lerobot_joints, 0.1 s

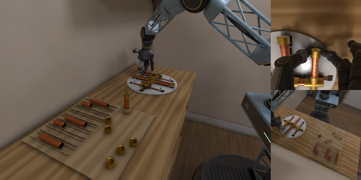R joints 4 50 -43 84 40 54 48, 744 -405 32, 9 -7 -99, -26 -96 4, 23, tips 0 -24 176, 30 95 176, 0 22 178, -30 95 176. Torso joints 326. Base. Camera 498 631 437, 25 -85 -47, -96 -29 1
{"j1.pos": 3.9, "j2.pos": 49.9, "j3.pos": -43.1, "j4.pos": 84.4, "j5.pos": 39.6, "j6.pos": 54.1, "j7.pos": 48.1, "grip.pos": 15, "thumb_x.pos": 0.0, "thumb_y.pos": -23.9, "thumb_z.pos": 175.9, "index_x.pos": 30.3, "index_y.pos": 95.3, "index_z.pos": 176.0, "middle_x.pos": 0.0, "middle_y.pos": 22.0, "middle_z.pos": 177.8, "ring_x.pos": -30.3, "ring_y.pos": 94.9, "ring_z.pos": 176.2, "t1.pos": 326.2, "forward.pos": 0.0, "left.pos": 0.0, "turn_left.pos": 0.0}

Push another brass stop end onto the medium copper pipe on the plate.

{"j1.pos": 3.9, "j2.pos": 49.9, "j3.pos": -43.2, "j4.pos": 84.5, "j5.pos": 39.6, "j6.pos": 54.2, "j7.pos": 48.1, "grip.pos": 5, "thumb_x.pos": 0.0, "thumb_y.pos": -21.9, "thumb_z.pos": 175.4, "index_x.pos": 30.3, "index_y.pos": 95.4, "index_z.pos": 176.0, "middle_x.pos": 0.0, "middle_y.pos": 17.5, "middle_z.pos": 176.8, "ring_x.pos": -30.3, "ring_y.pos": 95.0, "ring_z.pos": 176.1, "t1.pos": 326.2, "forward.pos": 0.0, "left.pos": 0.0, "turn_left.pos": 0.0}
